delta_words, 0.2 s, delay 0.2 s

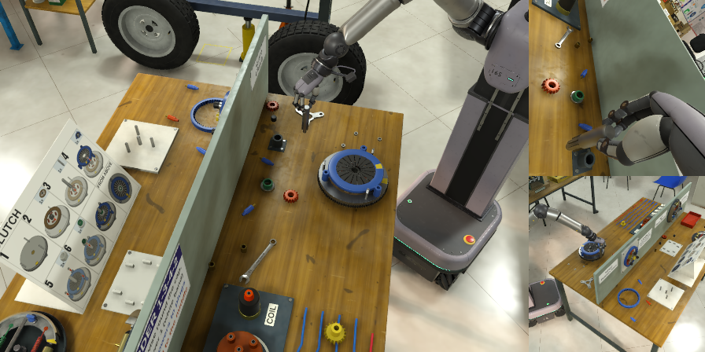R 120 1018 1088, -1 100 -1, -86 -1 -51, 12, tips 13 25 104, 22 51 106, 5 48 105, -8 36 47. Base. Camera 1244, 0 78 63, 100 0 0

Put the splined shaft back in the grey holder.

R left 3 down 7 near 8 ccw 3 close 12t503518494i496486494m500496498r500500500 B500500500
